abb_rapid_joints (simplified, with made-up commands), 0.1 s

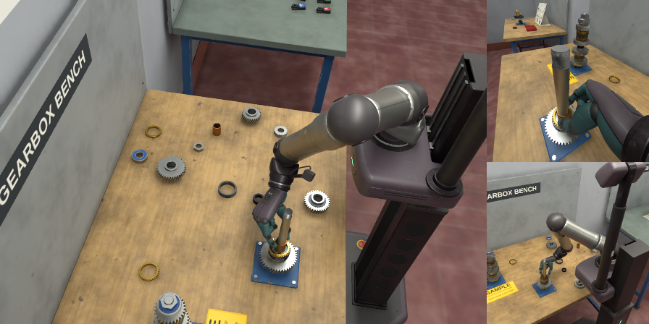R joints -57 62 -38 127 -55 -77 69, 320 273 127, -39 41 -82, 71 70 1, 17, tips 15 23 125, 15 64 126, 7 45 62, -10 43 56, -22 42 51. Torso joints 805. Base. Camera 389 967 1236, 4 -65 -76, -99 -14 6
MoveAbsJ [-57.0,62.4,-37.6,126.7,-54.9,-76.7,69.3], v10, fine, tool0;
g_MoveTo 16.7;
Set_thumb [15.4,22.8,124.9];
Set_index [15.2,63.9,126.0];
Set_middle [6.7,45.0,62.4];
Set_ring [-10.0,43.2,55.6];
Set_little [-22.0,41.9,50.6];
Set_torso [804.9];
Set_base [0.0,0.0,0.0];

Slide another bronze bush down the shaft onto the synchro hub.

MoveAbsJ [-55.3,57.8,-42.0,127.1,-61.9,-77.0,72.2], v200, fine, tool0;
g_MoveTo 26.3;
Set_thumb [15.4,13.0,124.3];
Set_index [15.3,75.4,125.5];
Set_middle [6.7,44.6,64.9];
Set_ring [-10.1,42.4,57.6];
Set_little [-21.8,41.0,52.6];
